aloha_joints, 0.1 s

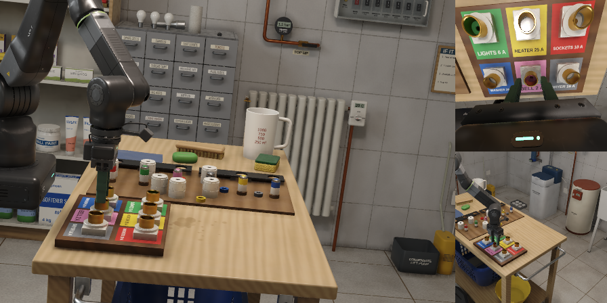R joints 43 38 94 0 48 -43, 350 -361 925, 0 0 -100, 0 -100 0, 40. Torso joints 476. Base. Camera 502 -1957 1447, 7 97 -24, 99 -4 10
[0.752, 0.656, 1.647, 0.002, 0.838, -0.757, 0.36, 0.476, 0.000, 0.000, 0.000]

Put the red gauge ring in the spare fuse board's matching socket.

[0.729, 0.628, 1.658, 0.002, 0.856, -0.734, 0.36, 0.476, 0.000, 0.000, 0.000]
